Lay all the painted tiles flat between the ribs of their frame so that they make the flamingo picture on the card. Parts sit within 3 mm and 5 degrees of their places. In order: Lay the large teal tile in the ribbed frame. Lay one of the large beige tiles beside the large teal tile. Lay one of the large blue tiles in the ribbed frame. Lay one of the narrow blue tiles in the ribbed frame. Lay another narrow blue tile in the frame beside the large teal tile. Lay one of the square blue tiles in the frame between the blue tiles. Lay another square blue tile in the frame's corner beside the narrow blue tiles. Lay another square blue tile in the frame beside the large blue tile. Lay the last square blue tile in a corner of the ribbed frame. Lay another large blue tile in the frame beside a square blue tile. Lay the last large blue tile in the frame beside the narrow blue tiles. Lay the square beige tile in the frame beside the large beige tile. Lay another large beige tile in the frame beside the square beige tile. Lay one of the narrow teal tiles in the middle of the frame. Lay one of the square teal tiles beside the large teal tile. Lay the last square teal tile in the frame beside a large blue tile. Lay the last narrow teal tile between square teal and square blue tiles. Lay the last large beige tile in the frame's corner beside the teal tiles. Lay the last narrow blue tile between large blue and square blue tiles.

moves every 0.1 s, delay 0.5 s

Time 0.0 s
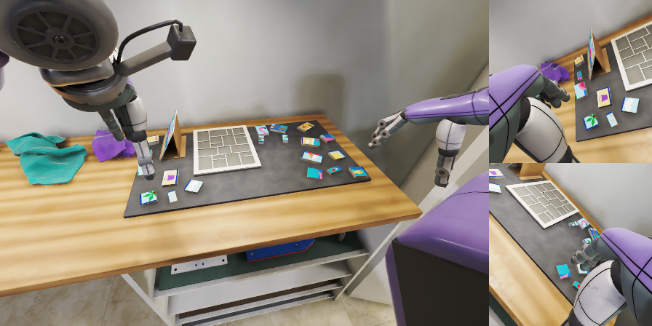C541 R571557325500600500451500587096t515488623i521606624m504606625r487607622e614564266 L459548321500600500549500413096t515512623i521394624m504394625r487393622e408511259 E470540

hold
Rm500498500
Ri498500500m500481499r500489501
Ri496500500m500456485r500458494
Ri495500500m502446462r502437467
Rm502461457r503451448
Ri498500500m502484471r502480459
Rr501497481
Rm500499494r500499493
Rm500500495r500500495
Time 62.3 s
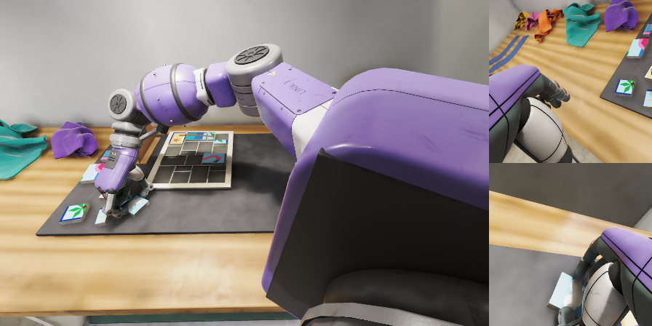C540 R437596332513599491456497410024t517520606i516574608m506544574r490540566e506529346 L424548286500600500587500450096t515512623i521394624m504394625r487393622e409531215 E439540

R501486502500503500500m500500497r500501498
R505484505500508500500
R509485510499515500500m500501498r500501499
R514489516499524500500e539498508
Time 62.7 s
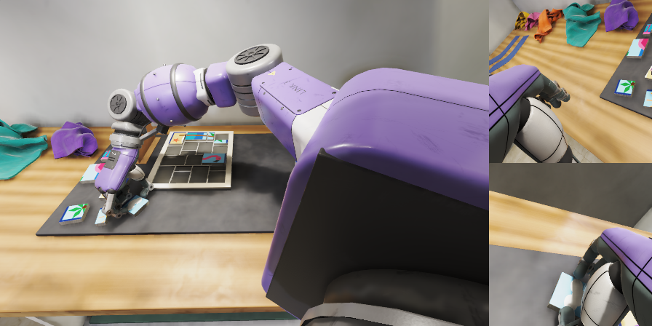C540 R437596332513599491456498410024t516520606i516574607m506544569r490540561e507529346 L424548286500600500587500450096t515512623i521394624m504394625r487393622e409531215 E439540

R519495522500532499500m500500499r500501499
R523499526500537499500
R524500527499539500500
R523499527499540500500
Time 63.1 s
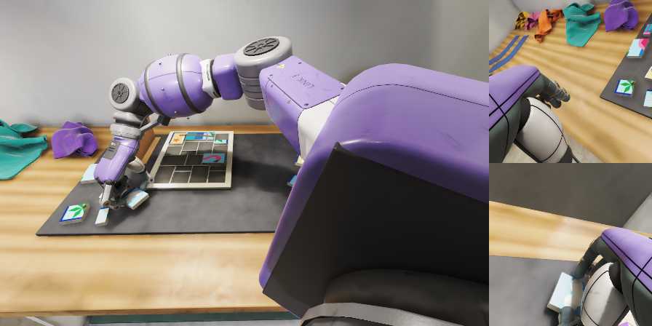C540 R438590334512599490449498414024t516520606i516574607m506544566r490541559e510527347 L424548286500600500587500450096t515512623i521394624m504394625r487393622e409531215 E439540

R523500526499539500500
R523500525499538500500
R523500526499539500500
R522500526499540500500
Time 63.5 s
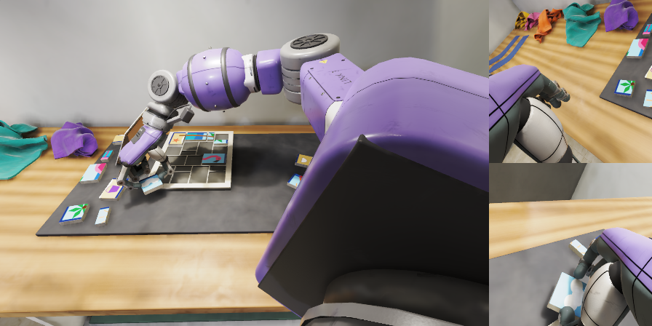C540 R448588345505599484411498455024t516520606i516574607m506544565r490542558e535526349 L424549286500600500587500450096t515512623i521394624m504394625r487393622e409531215 E439540

R523500526500540499500
R523500527500540499500
R522500527500539500500
R523500527500540500500
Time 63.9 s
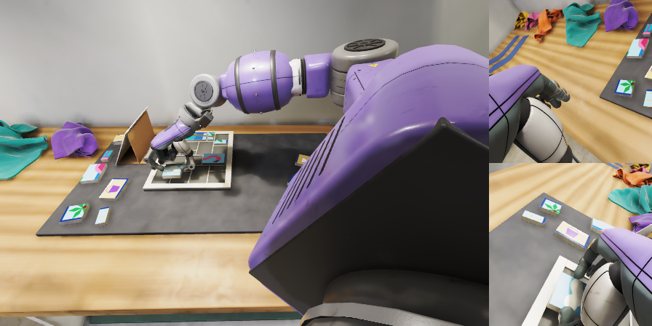C540 R456588354497598482400497504024t516520606i516574607m506544565r490542558e550527347 L424549286500600500587500450096t515512623i521394624m504394625r487393622e409531215 E439540

R523500527500540500500
R523500527500540500500
R521500526500538500500
R519500523500533500500
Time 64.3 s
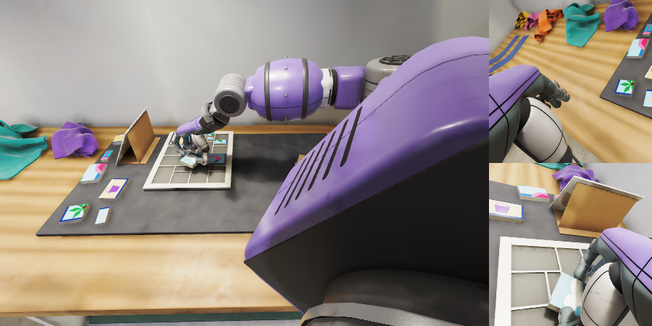C540 R466588366487598486419498559024t516520606i516574607m506544565r490542558e563532342 L424549286500600500587500450096t515512623i521394624m504394625r487393622e409531215 E439540

R515502518500526499500
R510503511500517499500
R505504506500509499500
R502505503500504499500
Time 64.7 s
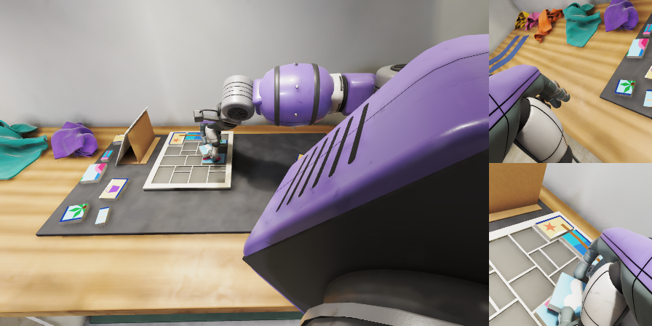C540 R475588377481598495464498593024t516520606i516574607m506544565r490542558e568534340 L424548286500600500587500450096t515512623i521394624m504394625r487393622e408531215 E439540

R501504501
R500503500
hold
hold
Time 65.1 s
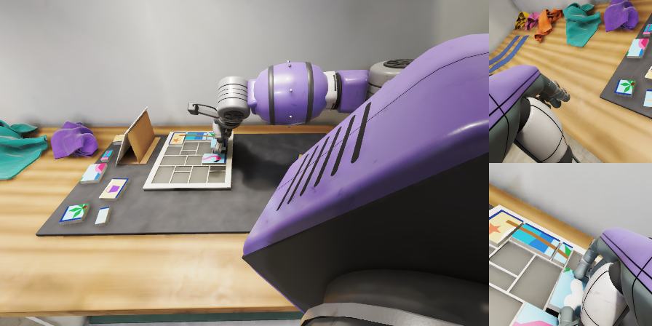C540 R481589384480598502497498600024t516520606i516574607m506544565r490542558e565533341 L424549286500600500587500450096t515512623i521394624m504394625r487393622e409531215 E439540

R500500500
hold
hold
R500502500500501500500
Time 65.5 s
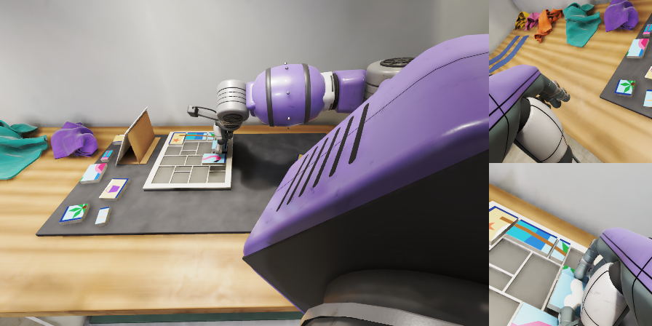C540 R481590384481598502499498600024t516520606i516574607m506544565r490542558e564532342 L424548286500600500587500450096t515512623i521394624m504394625r487393622e409531215 E439540

R500503500
R500504500
R500505500
R500504500
R500503500
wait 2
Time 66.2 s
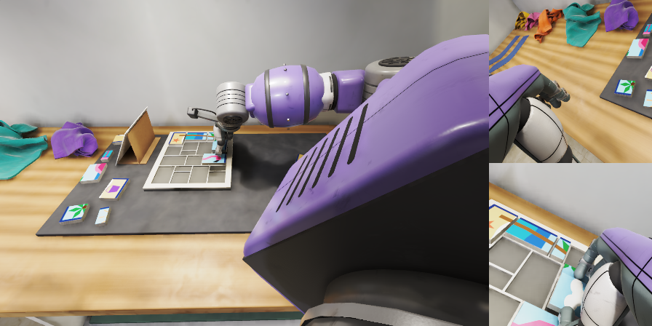C540 R481591384481598502500498600024t516520606i516574607m506544565r490542558e564532342 L424549286500600500587500450096t515512623i521394624m504394625r487393622e409531215 E439540

hold
Rt500502500i500498500
Rt501500500i500499500
Rt500499500i500501500
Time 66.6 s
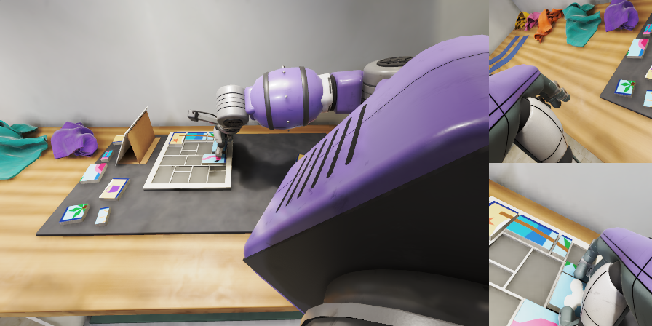C540 R481593384481598502500498600024t516520606i516574607m506544565r490542558e563532342 L424548286500600500587500450096t515512623i521394624m504394625r487393622e409531215 E439540

Rt499498500i500502500
Rt499496500i500504500m500500501r500500501
Rm500499505r500499504
Rm500500506r500499505
Rt500499500m500500506r500499505
Rm500500504r500499504
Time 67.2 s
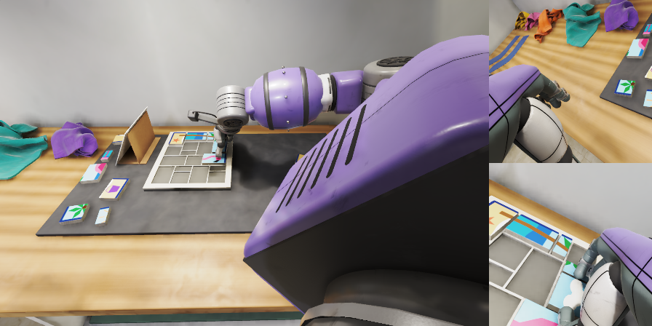C540 R481593384481598502500498600025t517519606i516574607m506544565r490542558e563532342 L424548286500600500587500450096t515512623i521394624m504394625r487393622e409531215 E439540

Rm500500503r500499503
hold
R500498500
R499496499
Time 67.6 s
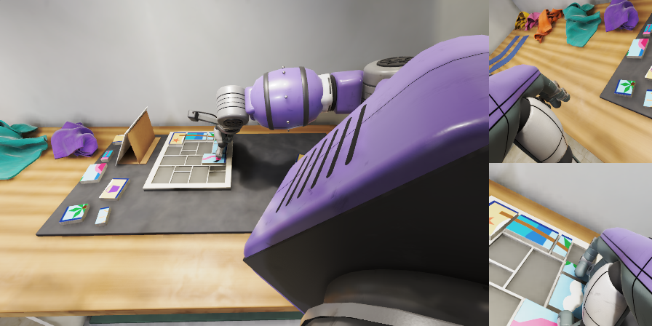C540 R481593384481598502500498600029t516516607i516577607m506543569r490541561e563532342 L424549286500600500587500450096t515512623i521394624m504394625r487393622e409531215 E439540

R497494498501498500500
R490493493501494500500
R481493486500488500500
R471495478500480500500
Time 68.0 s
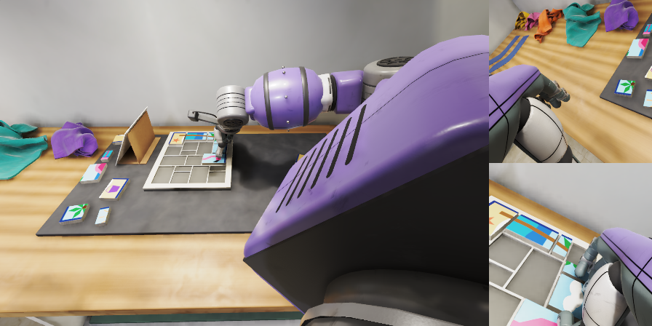C540 R481593384481598502500498600030t516516607i516578607m506544574r490540566e563532342 L424549286500600500587500450096t515512623i521394624m504394625r487393622e409531215 E439540

R461498470500473499500
R455499466500470499500e478493508 Le500500499
R452499464500468500500
R452501463500468500500
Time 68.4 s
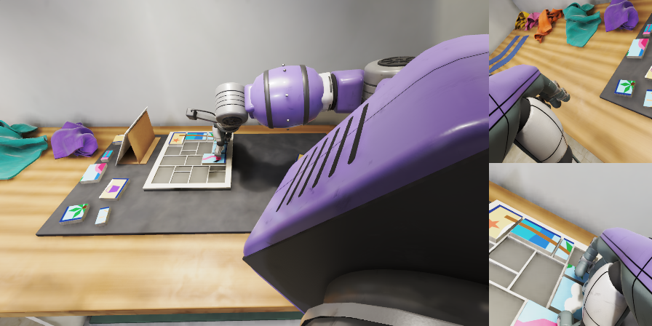C540 R479591383481598502496497600030t516516607i516578607m506544574r490540566e563532342 L424548286500600500587500450096t515512623i521394624m504394625r487393622e408531215 E439540

R450499462500467500500
R450500463500467500500
R450500463500467500500
R451500463500467500500e453491502
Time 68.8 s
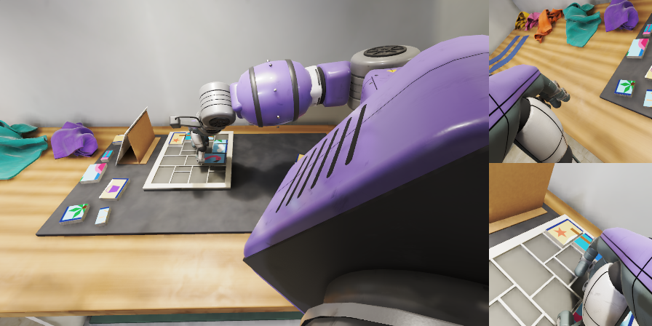C540 R463589371482598496461497592030t516516607i516578607m506544574r490540566e556529345 L424548286500600500587500450096t515512623i521394624m504394625r487393622e408531215 E439540

R450500463500467500500
R451500464500468501500
R451500463501468501500
R456501467501471501500
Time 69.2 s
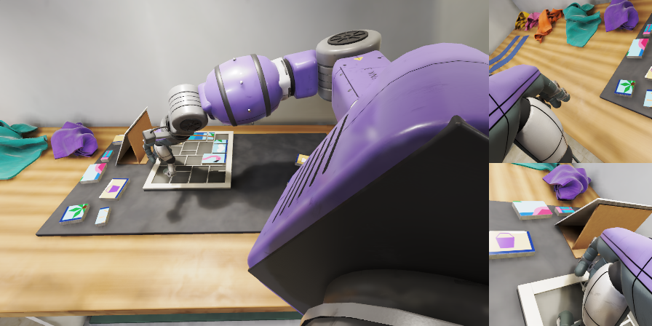C540 R443589355487599488422497563030t516516607i516578607m506544574r490540566e541524348 L424548286500600500587500450096t515512623i521394624m504394625r487393622e409531215 E439540

R465502474500476500500
R476504481500483501500
R487506490500491501500
R495507496500496501500
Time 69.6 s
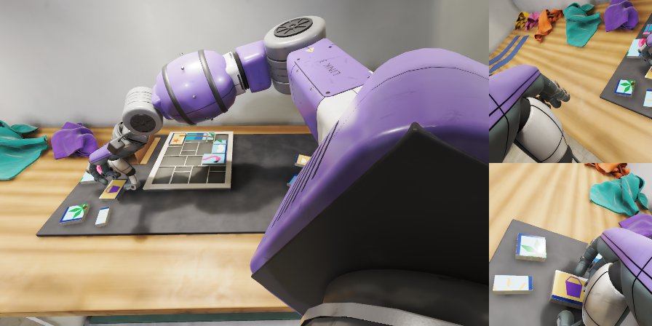C540 R422590339495599484402498519030t516516607i516578607m506544574r490540566e519520348 L424549286500600500587500450096t515512623i521394624m504394625r487393622e408531215 E439540

R499508499
R500506500
R500504500
hold
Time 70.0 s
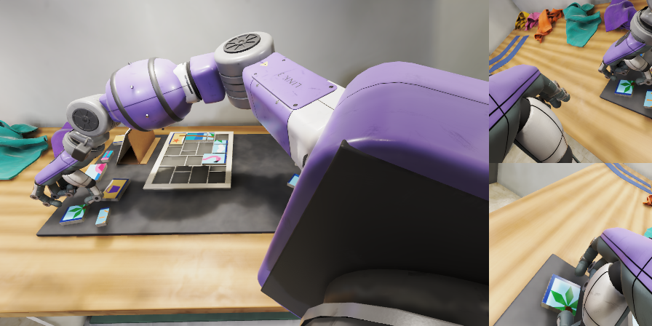C540 R406591327500599484401498484030t516516607i516578607m506544574r490540566e501526344 L424549286500600500587500450096t515512623i521394624m504394625r487393622e409531215 E439540

hold
hold
R500502500
R500504500
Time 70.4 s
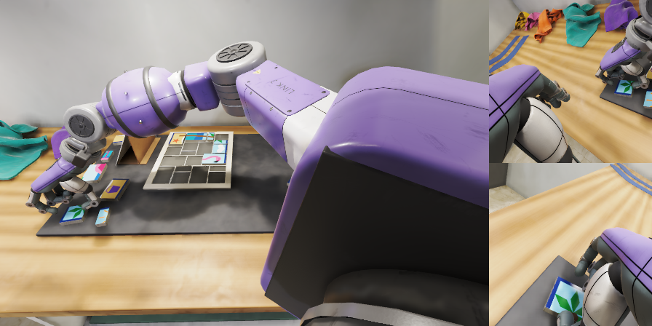C540 R405594326500599484402497480030t516516607i516578607m506544574r490540566e499528343 L424549286500600500587500450096t515512623i521394624m504394625r487393622e408531215 E439540

R500506500500500499500
R500505500
R500503500
R500502500
hold
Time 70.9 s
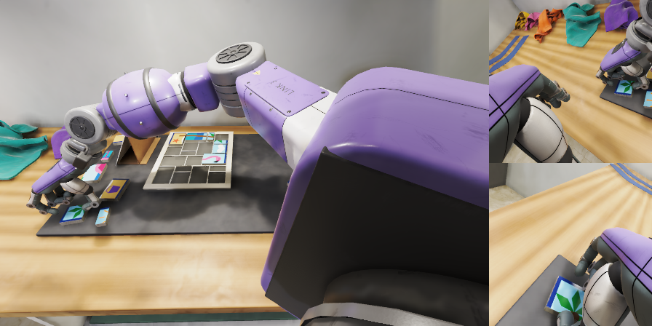C540 R405594326500599484402497480030t516516607i516578607m506544574r490540566e499528343 L424549286500600500587500450096t515512623i521394624m504394625r487393622e408531215 E439540

hold
hold
Rt500505499i500495500
Rt501510499i501490500
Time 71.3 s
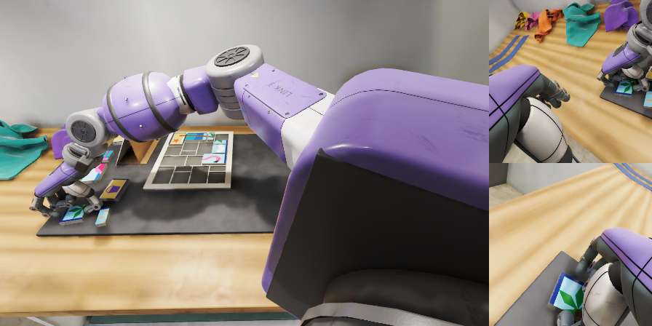C540 R405596326501599484402498480030t516516607i516578607m506544574r490540566e499529343 L424549286500600500587500450096t515512623i521394624m504394625r487393622e408531215 E439540

Rt500503500i500498500
Rt500503499i500498499m500500497r500500497
R500499500
R500496500t500503499i500496499m500500497r500500497
R501490501500501500500m500500497r500500497
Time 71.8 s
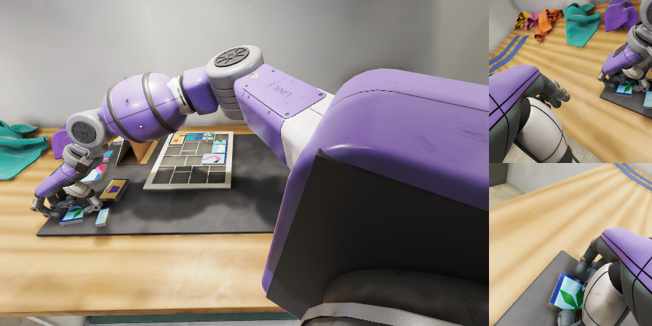C540 R405597326501599484402498480026t516519606i516575607m506544574r490540566e498529343 L424549286500600500587500450096t515512623i521394624m504394625r487393622e408531215 E439540

R502484503500503500500m500500497
R507479507500508500500t501504499i501495499m500500497r500500497
R513475512500516500500m500500497r500501498e522479507
R520474519500525500500
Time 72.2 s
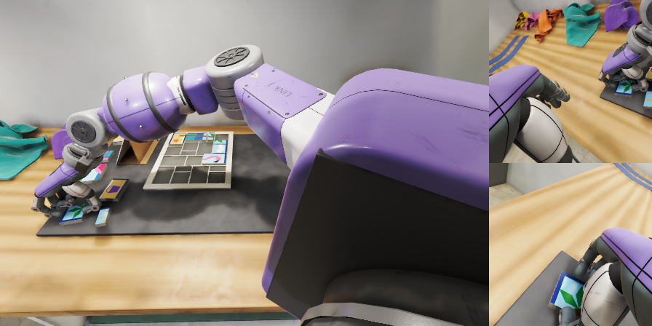C540 R405596326501599484402498480024t516520606i516574607m506544571r490540563e499529343 L424549286500600500587500450096t515512623i521394624m504394625r487393622e408531215 E439540

R526476526500532500500m500501498r500501499
R529476529499537500500
R531476531499540500500r500501499e534482503
R531478531500540500500
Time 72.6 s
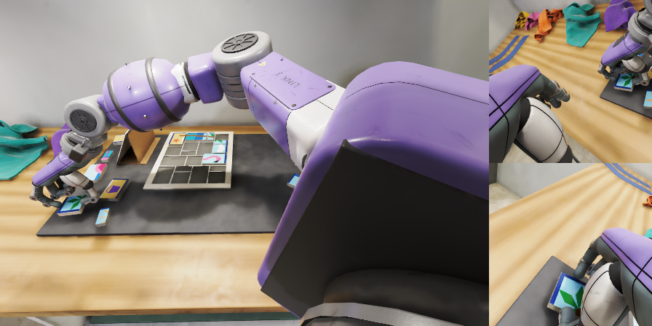C540 R407589328499599484401498489024t517520606i517574608m506544567r490540560e501525344 L424549286500600500587500450096t515512623i521394624m504394625r487393622e409531215 E439540

R532480533500541500500
R531486531499540500500
R531492532499541499500
R531499532500541499500
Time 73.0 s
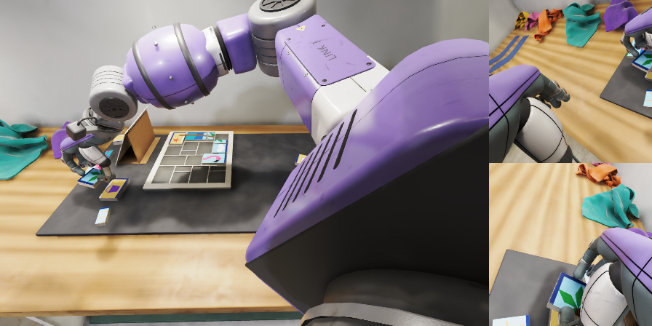C540 R418578339491599486407497536024t517520606i517573608m506545565r490541558e515512346 L424548286500600500587500450096t515512623i521394624m504394625r487393622e408531215 E439540

R532505532501541499500
R533511532500541499500e496505501
R531512532500541500500
R531514532500541499500
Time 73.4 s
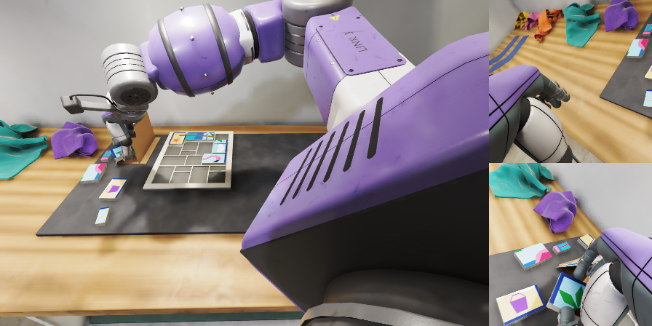C540 R433571355483598493450497587024t517520606i517573608m506545565r490542558e527509346 L424548286500600500587500450096t515512623i521394624m504394625r487393622e408531215 E439540

R532514531500540499500
R532514531500541499500
R531513531500540499500
R531513531501540499500
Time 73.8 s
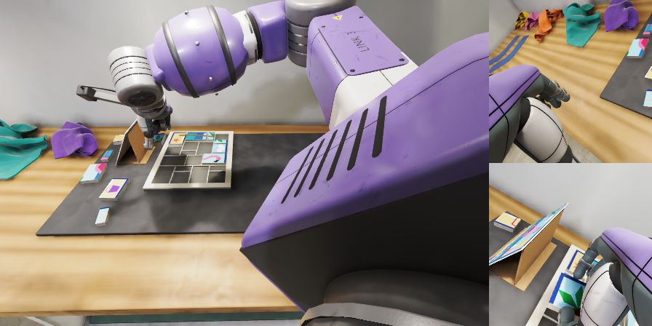C540 R445573367482598502500497600024t517520606i517573608m506545565r490542558e528509346 L424548286500600500587500450096t515512623i521394624m504394625r487393622e409531215 E439540

R531513531501539500500
R530513530501539500500
R530513530501539500500
R526511527501533500500
